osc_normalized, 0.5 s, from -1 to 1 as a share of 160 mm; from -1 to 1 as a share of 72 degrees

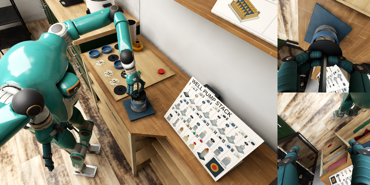R 254 -360 1135, 0 -1 -100, 0 100 -1, 126, tips 0 -75 146, 12 74 147, -12 74 147. L 481 67 932, 27 -24 -93, 60 80 -4, 13, tips 0 18 129, 12 -13 130, -12 -11 131. Base. Camera 558 -613 1730, -7 66 -75, 99 10 -1

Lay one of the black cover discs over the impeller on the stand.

[0.000, 0.000, 0.000, 0.000, 0.000, 0.000, -1.00, 0.000, 0.000, 0.000, 0.000, 0.000, 0.000, 0.000, 0.000, 0.000, 0.002, -0.003, -0.116, 0.000, 0.000, 0.000, 1.00, 0.000, 0.000, 0.000, 0.000, 0.000, 0.000, 0.000, 0.000, 0.000, 0.000, 0.000, 0.000]
